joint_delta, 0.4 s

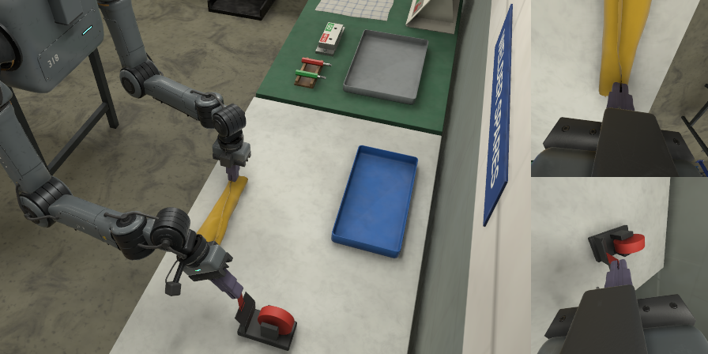R joints 11 5 11 97 -29 -69 -71, 608 -304 990, 61 2 -79, 79 2 61, 1. L joints 4 -3 -18 95 -10 -101 -62, 433 93 891, 0 0 -100, -100 0 0, 2. Torso joints 556. Base. Camera 877 -824 1976, -24 64 -73, 94 35 -1

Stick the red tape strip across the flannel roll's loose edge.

R467493440582522441539499 L501500500499500500500498
